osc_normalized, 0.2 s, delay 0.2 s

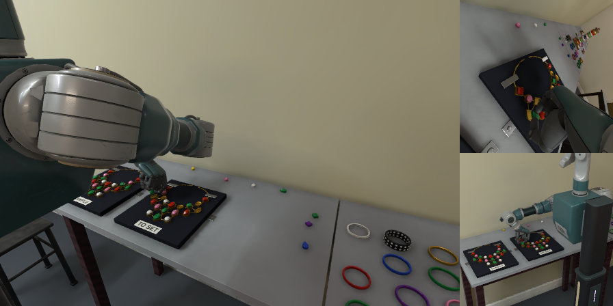R 399 147 39, -27 8 -96, 21 -97 -14, 4, tips 18 33 107, 18 59 108, 6 45 63, -10 42 56, -22 42 51. Base. Camera -107 -435 491, 82 43 -39, 45 -89 -3

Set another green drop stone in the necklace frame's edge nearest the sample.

[0.001, -0.008, -0.038, -0.004, -0.005, 0.006, 1.00, 0.000, 0.000, 0.000, 0.000, 0.000, 0.000, 0.000, 0.000, 0.000, 0.000, 0.000, 0.000, 0.000, 0.000, 0.000, 0.000, 0.000, 0.000]
